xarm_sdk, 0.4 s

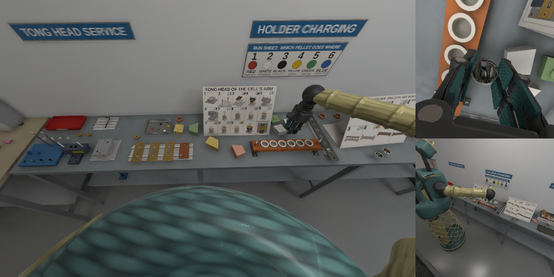R 765 -313 975, -1 -1 -100, 97 26 -1, 33. Base. Camera 121 16 1640, 57 14 -81, 23 -97 0
arm.set_servo_cartesian([764.8, -313.5, 974.7, -179.2, 0.5, 105.2])
arm.set_gripper_position(251)
base.move(0.0, 0.0, 0.0)

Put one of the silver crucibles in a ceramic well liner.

arm.set_servo_cartesian([705.3, -228.8, 974.1, -179.0, 0.3, 105.2])
arm.set_gripper_position(221)
